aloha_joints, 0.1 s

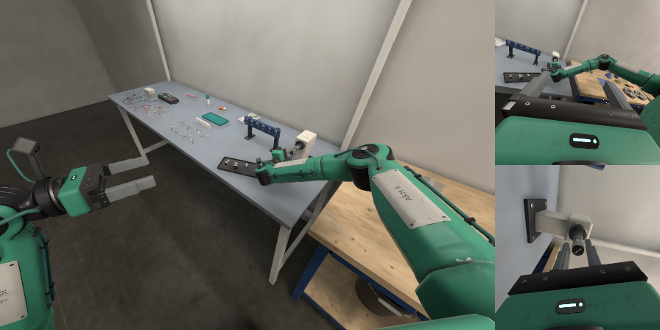R joints 81 18 -121 67 10 -96 -168, 805 -295 124, 66 -75 0, 29 26 92, 31. L joints 17 28 12 141 -90 71 1, 443 174 384, 44 -89 -7, -86 -45 26, 110. Torso joints 697. Camera 139 -8 646, 75 -8 -66, -11 -99 0
[0.289, 0.483, 0.215, 2.458, -1.579, 1.245, 0.012, 1.00, 1.414, 0.317, -2.119, 1.167, 0.175, -1.682, -2.929, 0.28, 0.697]

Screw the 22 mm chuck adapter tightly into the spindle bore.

[0.290, 0.483, 0.215, 2.458, -1.579, 1.245, 0.012, 1.00, 1.423, 0.313, -2.131, 1.167, 0.196, -1.677, -3.000, 0.28, 0.697]
